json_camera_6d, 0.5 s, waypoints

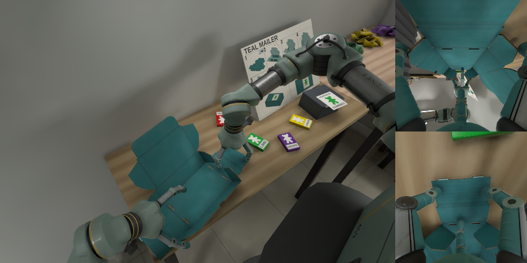R 117 89 804, 4 68 73, 24 71 -67, 88, tips 0 -51 147, 43 25 146, -49 26 146. L -69 219 636, 51 4 86, -86 3 51, 142, tips 0 104 131, 88 -51 134, -54 -31 147. Base. Camera 675, -4 -67 -74
{"right": {"position": [0.117, 0.089, 0.804], "rotation": [0.969, -0.206, 0.137, 0.244, 0.706, -0.665], "gripper": 0.088, "thumb": [0.000, -0.051, 0.147], "index": [0.043, 0.025, 0.146], "middle": [-0.049, 0.026, 0.146]}, "left": {"position": [-0.069, 0.219, 0.636], "rotation": [0.006, 0.999, -0.053, -0.859, 0.032, 0.510], "gripper": 0.142, "thumb": [0.000, 0.104, 0.131], "index": [0.088, -0.051, 0.134], "middle": [-0.054, -0.031, 0.147]}, "base": [0.000, 0.000, 0.000]}

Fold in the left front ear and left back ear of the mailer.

{"right": {"position": [0.121, 0.095, 0.813], "rotation": [0.969, -0.207, 0.136, 0.245, 0.714, -0.656], "gripper": 0.093, "thumb": [0.000, -0.051, 0.147], "index": [0.054, 0.027, 0.147], "middle": [-0.045, 0.025, 0.147]}, "left": {"position": [-0.068, 0.220, 0.641], "rotation": [-0.019, 0.995, -0.095, -0.873, 0.030, 0.486], "gripper": 0.093, "thumb": [0.000, 0.071, 0.147], "index": [0.047, -0.027, 0.150], "middle": [-0.017, -0.010, 0.140]}, "base": [0.000, 0.000, 0.000]}
